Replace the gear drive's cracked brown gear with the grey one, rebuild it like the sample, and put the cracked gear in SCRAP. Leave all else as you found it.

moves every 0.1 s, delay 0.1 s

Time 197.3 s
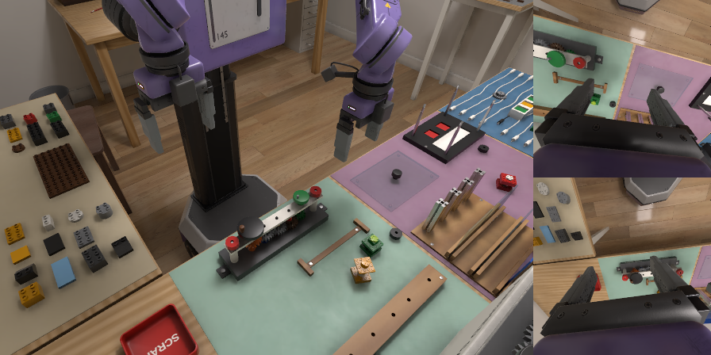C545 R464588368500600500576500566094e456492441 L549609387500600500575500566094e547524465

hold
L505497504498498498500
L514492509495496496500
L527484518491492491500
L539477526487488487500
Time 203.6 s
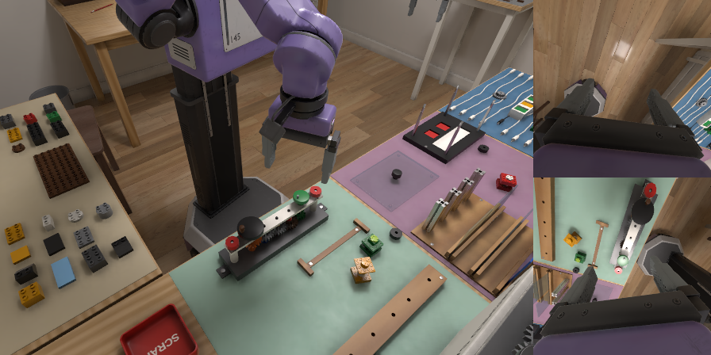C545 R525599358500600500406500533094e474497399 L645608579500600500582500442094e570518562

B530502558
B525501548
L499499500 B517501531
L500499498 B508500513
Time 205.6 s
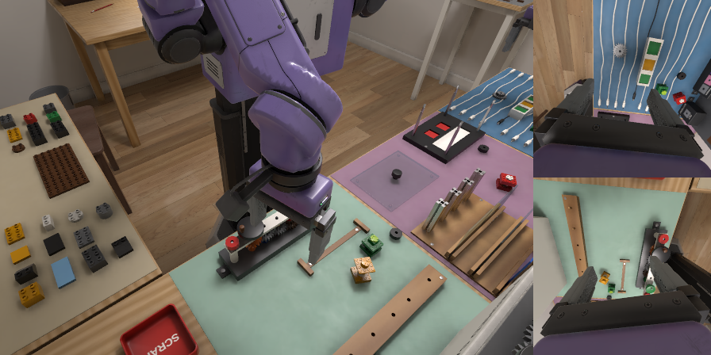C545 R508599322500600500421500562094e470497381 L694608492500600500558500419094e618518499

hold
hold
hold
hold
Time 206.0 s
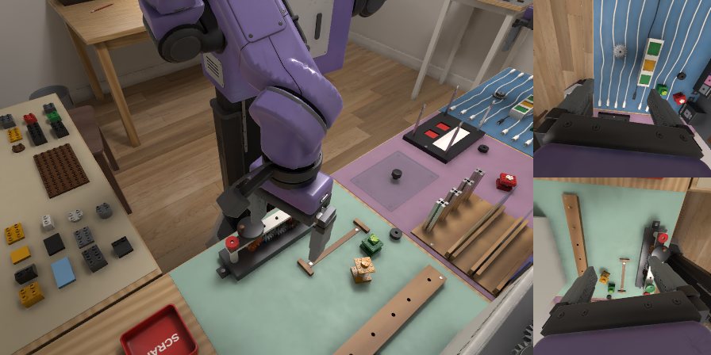C545 R508599323500600500421500562094e470497381 L694608493500600500558500419094e618518500

hold
L501501502500500500466
L506504509500499500500e505506498
L513510518500498500500e510513495
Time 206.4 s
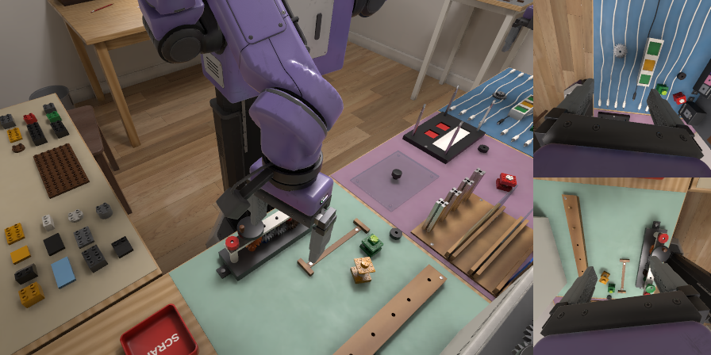C545 R508599323500600500421500562094e470497381 L694608493500600500558500419067e618518500

L518522524500497500500e517522490
L520535526500497500500e521530487
L516549520e521535489
L510555512e517535495
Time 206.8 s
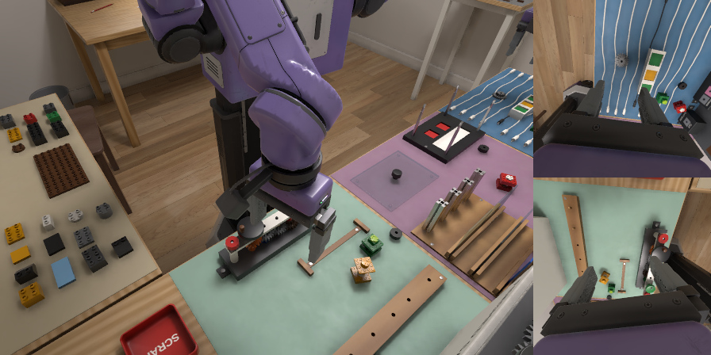C545 R508599323500600500421500562094e470497381 L700617501499600500561500421060e624527496

L504551506
L500540502
L500526501
L499515500
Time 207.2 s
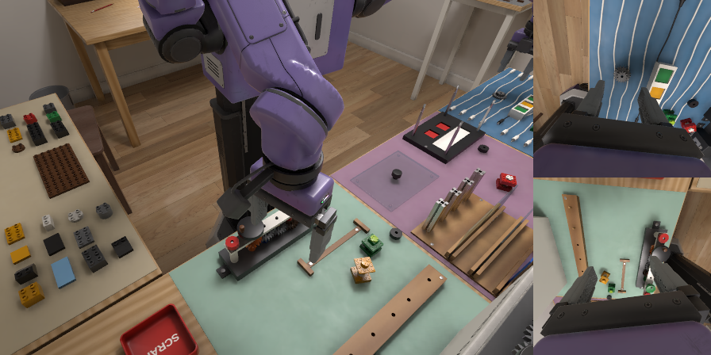C545 R509599323500600500421500562094e470497381 L701631502499600500561500421060e628535496

hold
hold
L500501500
hold
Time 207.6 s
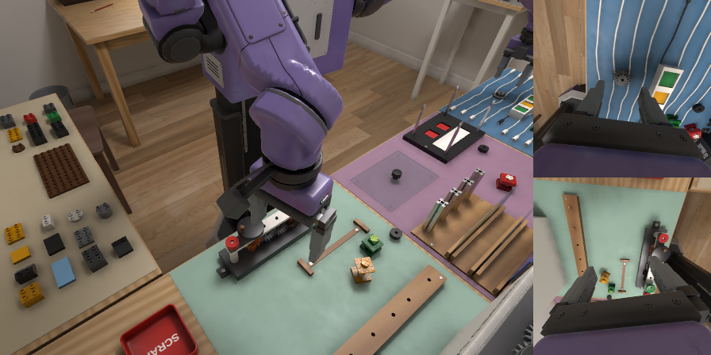C545 R508599323500600500421500562094e470497381 L701633502500600500561500421060e628536497

hold
L500502500500506499500
L500506499500512499500
L500514499500512500500
L500522500
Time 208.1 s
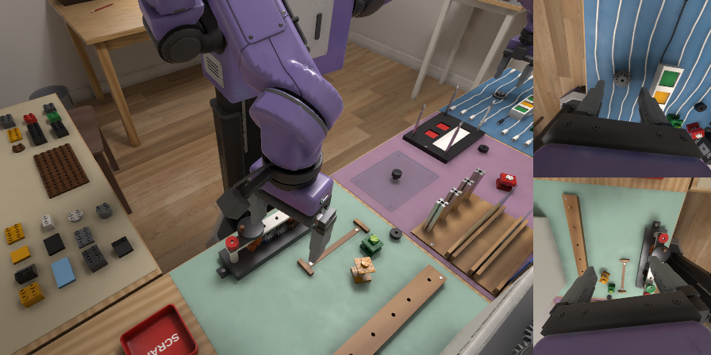C545 R508599323500600500421500562094e470497381 L701634502500600500555500417060e628537497

L500527501
L501529500
L500529500
L500527500
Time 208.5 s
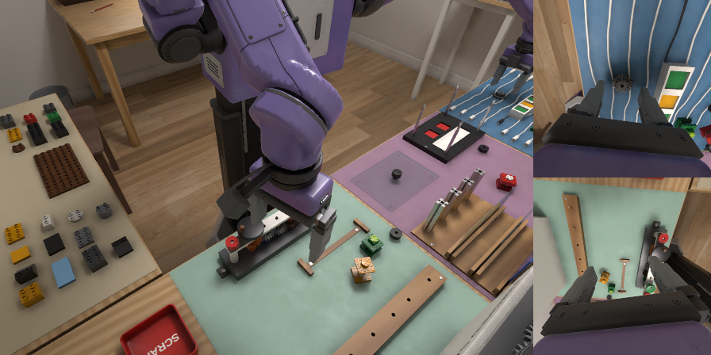C545 R509599323500600500421500562094e470497381 L701642502500600500551500414060e630544498

L500519500
hold
hold
hold
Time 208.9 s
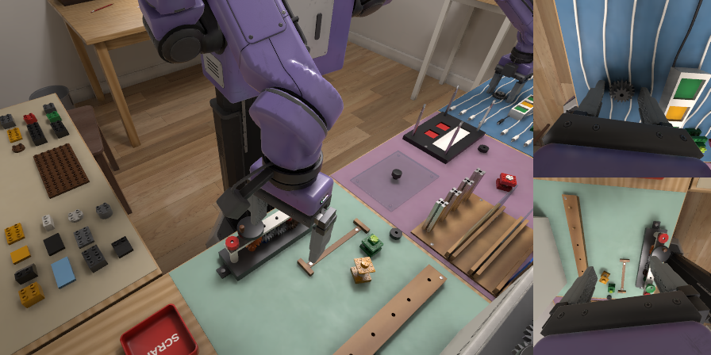C545 R508599323500600500421500562094e470497381 L701648502500600500551500414060e631548498

hold
L500503500
hold
L499503501500500500460
L499503501500500500460
L500503501500500500460
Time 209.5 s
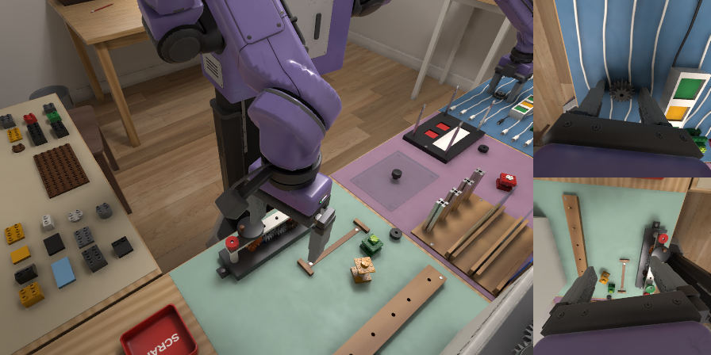C545 R508599323500600500421500562094e470497381 L701648502500600500551500414043e631548498

L500504500500500500490
L500503500500500500490
L500503500500500500490
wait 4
L499492500
L499479499
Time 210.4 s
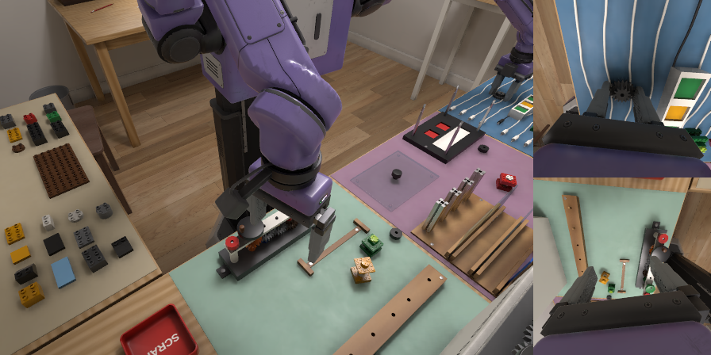C545 R508599323500600500421500562094e470497381 L701648502500600500551500414042e631547498

L499464499
L498455499
L497455500
L497460500
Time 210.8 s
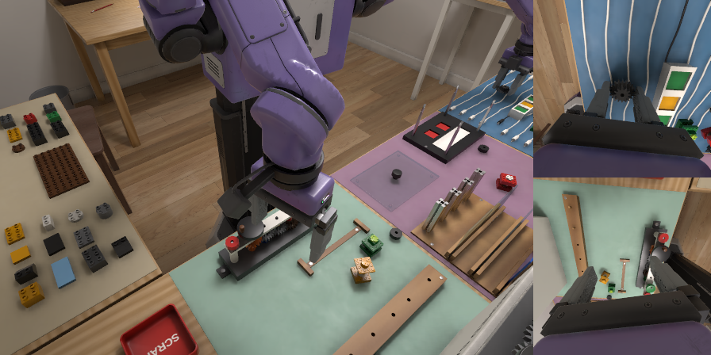C545 R508599323500600500421500562094e470497381 L701638501500600500551500414042e629538498

L498473500
hold
hold
hold
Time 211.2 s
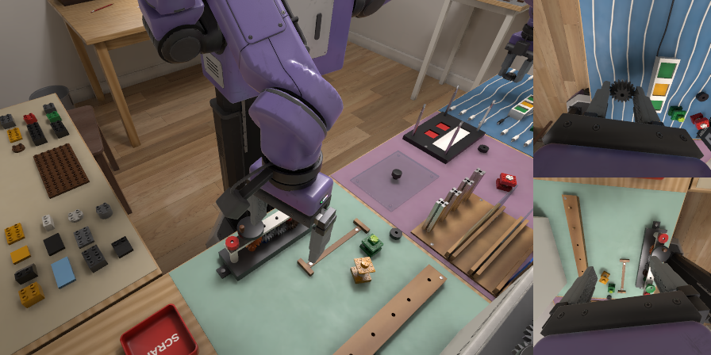C545 R508599323500600500421500562094e470497381 L700629501500600500551500414042e627533497

hold
hold
L496491492
L491482484
L484469473e487463479
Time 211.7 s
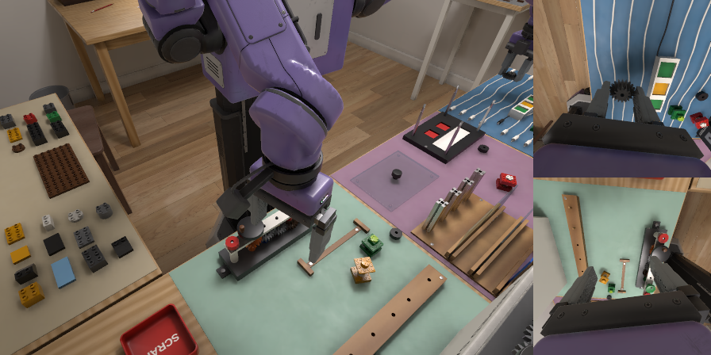C545 R509599323500600500421500562094e470497381 L700628500500600500551500414042e626531496

L478460465e482456474
L473455459e477452466
L469455454e472453464
L465459450e469456465
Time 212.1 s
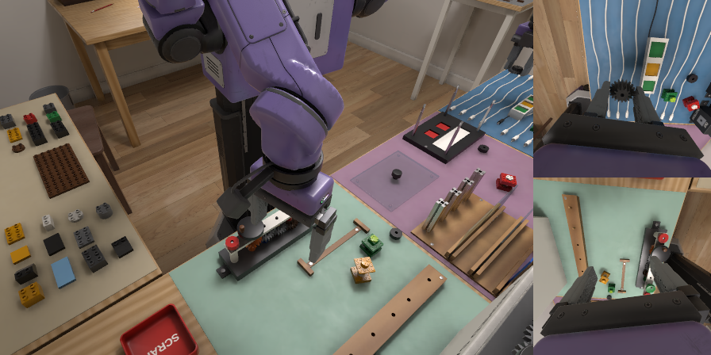C545 R508599323500600500421500562094e470497381 L692615488501600500551500414042e620516487

L461464446
L457472442
L454478438
L451484436
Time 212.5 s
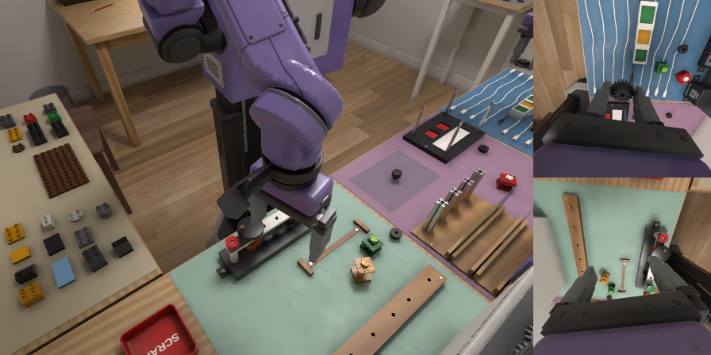C545 R508599323500600500421500562094e470497381 L680605470501600500551500414042e609504477

L449488435
L447492436e464480468
L445493437
L443494438
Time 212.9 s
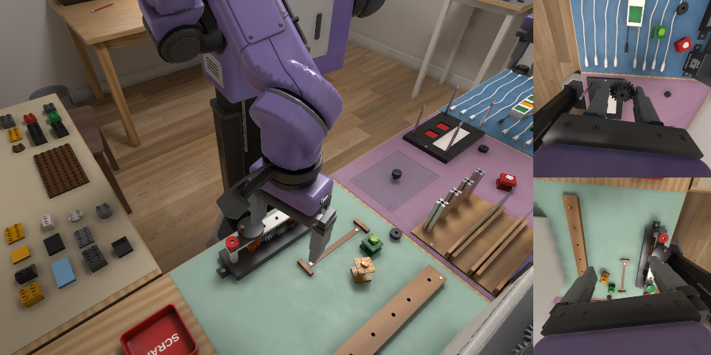C545 R509599323500600500421500562094e470497381 L664601450501600500551500414042e598497467

L441495440
L439496442
L437497444e459491477
L436499445e458493477
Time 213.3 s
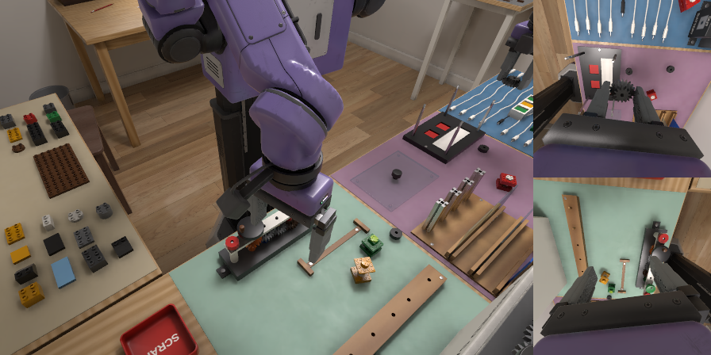C545 R508599323500600500421500562094e470497381 L646599432501600500551500414042e585493460

L434500447
L434500448
L433500449
L431500451500499501500
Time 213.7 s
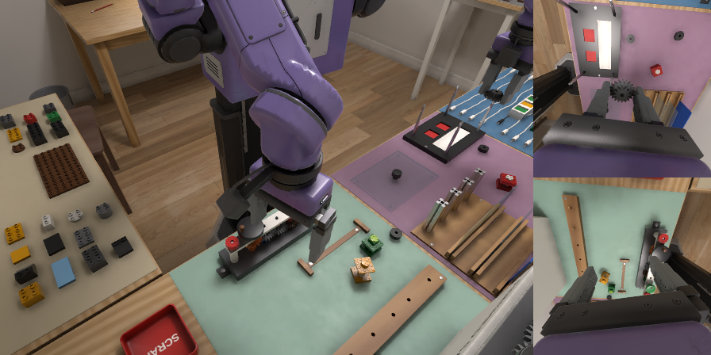C545 R508599323500600500421500562094e470497381 L626599415501600500552500414042e572492453

L430501454500497501500
L428501458500495501500e474499499
L426501462499493501500e485497506
L425501467499492501500e493496511
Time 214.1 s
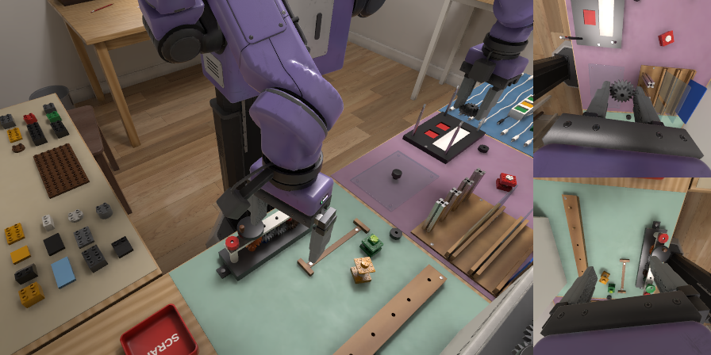C545 R508599323500600500421500562094e470497381 L604600401501600501555500417042e562492451

L424500472499490501500e495496510
L423499477499488501500e495497508
L423499481499486501500e495498506
L424499484499485501500e496499504
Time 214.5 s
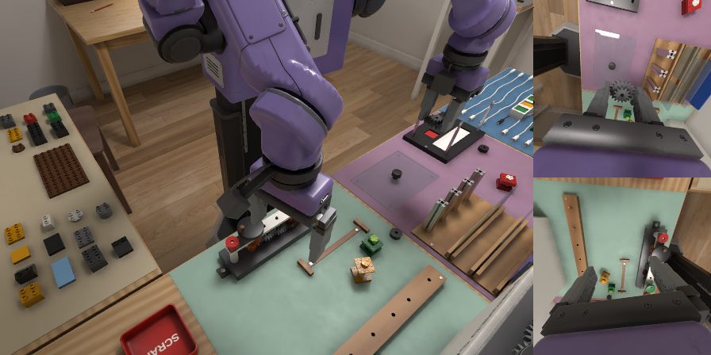C545 R509599323500600500421500562094e470497381 L584600394501600501564500423042e560491454

L427499487500485501500e497500501
L438499489500487501500e500500499
L452499492500489501500e501501497
L470499495e503500498
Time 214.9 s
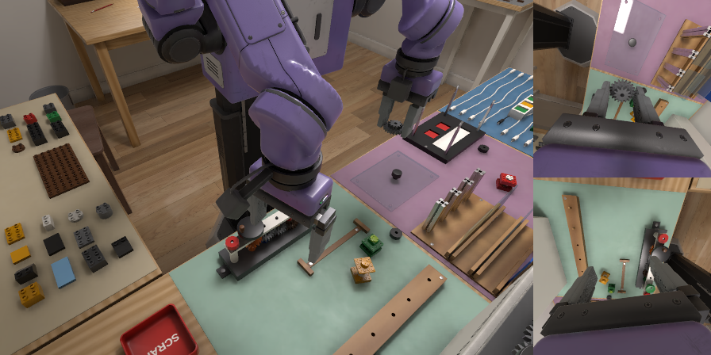C545 R508599323500600500421500562094e470497381 L561600390501600501576500434042e558491454

L484499497
hold
hold
hold
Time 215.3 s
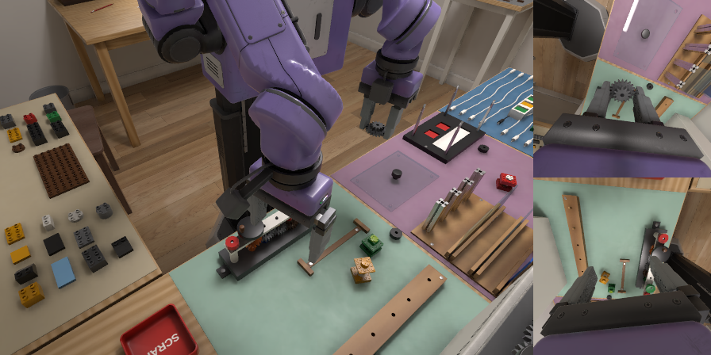C545 R508599323500600500421500562094e470497381 L557600389500600501578500437042e559491453

hold
B499500495
B496500481
B492500463
